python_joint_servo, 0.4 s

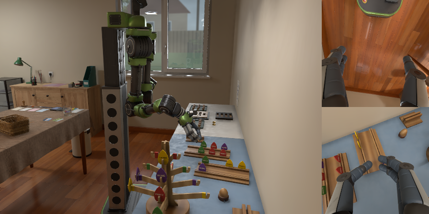R joints 51 -16 128 49 -89 62, 404 -449 954, 55 -37 -75, -51 -86 4, 13, tips 0 -16 145, 12 15 146, -12 15 147. L joints 88 -27 133 -41 -103 -99, 16 422 887, 0 0 -100, -100 0 0, 126, tips 0 75 145, 12 -74 147, -12 -74 147. Torso joints 665. Base. Camera 273 -1616 1404, -5 97 -24, 100 5 0
right.servo_j([0.898, -0.286, 2.225, 0.858, -1.545, 1.083])
right.gripper.move(0.013)
right.move_thumb(0.000, -0.016, 0.145)
right.move_index(0.012, 0.015, 0.146)
right.move_middle(-0.012, 0.015, 0.147)
left.servo_j([1.537, -0.476, 2.314, -0.721, -1.796, -1.720])
left.gripper.move(0.126)
left.move_thumb(0.000, 0.075, 0.145)
left.move_index(0.012, -0.074, 0.147)
left.move_middle(-0.012, -0.074, 0.147)
torso.move(0.665)
base.move(0.000, 0.000, 0.000)

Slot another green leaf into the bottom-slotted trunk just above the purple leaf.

right.servo_j([0.800, -0.268, 2.009, 0.893, -1.489, 0.864])
right.gripper.move(0.014)
